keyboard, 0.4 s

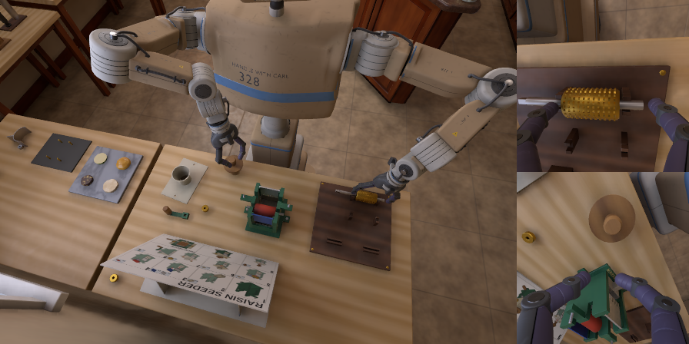R -115 769 464, 16 97 -19, 77 0 64, 28, tips 0 -23 146, 0 22 146. L 359 868 364, -14 99 4, 96 14 -24, 107, tips 0 63 146, 0 -61 147. Base. Camera 913, -4 88 48, 100 4 0

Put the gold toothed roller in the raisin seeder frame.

L> x11 thumb 0 -7 0 index 0 4 0
